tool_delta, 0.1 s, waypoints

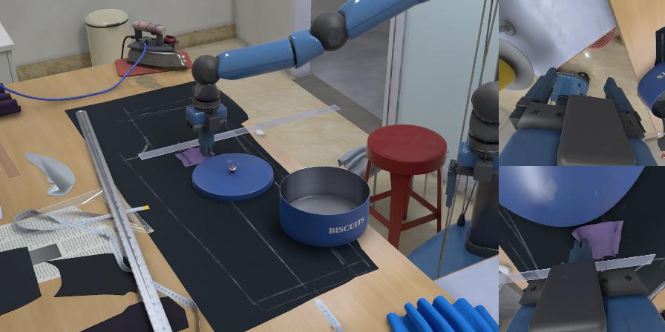R -137 920 1616, -6 100 -1, -86 -6 -50, 2. L 432 806 1178, 0 100 0, -95 0 31, 94. Camera 934, -1 52 86, 100 3 0

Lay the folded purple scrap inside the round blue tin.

R500500496501501500499 L500501500
